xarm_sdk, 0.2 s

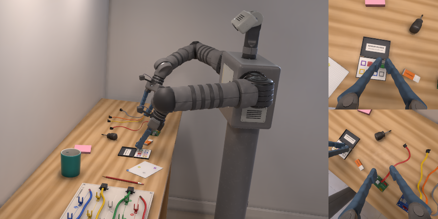R 441 -283 119, 35 23 -91, 54 -84 0, 40. L 466 -52 32, 44 -9 -89, -21 -98 0, 9. Camera 588 1761 798, -12 -95 -31, -99 10 8
right.set_servo_cartesian([440.8, -282.9, 119.1, 179.8, -24.8, 33.1])
right.set_gripper_position(277)
left.set_servo_cartesian([466.2, -52.3, 32.5, -179.9, -26.9, -12.2])
left.set_gripper_position(62)

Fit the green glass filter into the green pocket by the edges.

right.set_servo_cartesian([440.7, -282.8, 119.1, 179.8, -24.9, 33.1])
left.set_servo_cartesian([466.5, -52.4, 25.6, -180.0, -26.9, -10.9])
left.set_gripper_position(65)
